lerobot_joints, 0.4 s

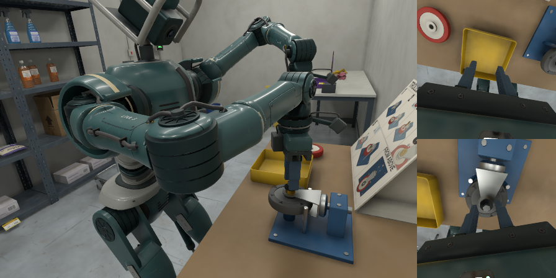R joints 92 23 -85 100 -88 95 -125, 428 -46 116, 0 0 -100, 37 -93 0, 35. L joints 134 42 -126 113 -61 76 -123, 403 187 175, -1 1 -100, 0 -100 -1, 40. Torso joints 373. Base. Camera 500 -570 419, -44 83 -35, 89 44 -7
{"right_j1.pos": 91.7, "right_j2.pos": 23.3, "right_j3.pos": -85.4, "right_j4.pos": 100.4, "right_j5.pos": -87.7, "right_j6.pos": 94.7, "right_j7.pos": -124.7, "right_grip.pos": 32, "left_j1.pos": 134.2, "left_j2.pos": 41.7, "left_j3.pos": -126.2, "left_j4.pos": 113.1, "left_j5.pos": -61.5, "left_j6.pos": 76.2, "left_j7.pos": -122.7, "left_grip.pos": 37, "t1.pos": 372.7, "forward.pos": 0.0, "left.pos": 0.0, "turn_left.pos": 0.0}

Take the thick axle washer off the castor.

{"right_j1.pos": 91.3, "right_j2.pos": 23.3, "right_j3.pos": -85.6, "right_j4.pos": 100.5, "right_j5.pos": -88.1, "right_j6.pos": 94.4, "right_j7.pos": -124.6, "right_grip.pos": 34, "left_j1.pos": 134.2, "left_j2.pos": 41.7, "left_j3.pos": -126.2, "left_j4.pos": 113.1, "left_j5.pos": -61.5, "left_j6.pos": 76.2, "left_j7.pos": -122.7, "left_grip.pos": 37, "t1.pos": 372.7, "forward.pos": 0.0, "left.pos": 0.0, "turn_left.pos": 0.0}
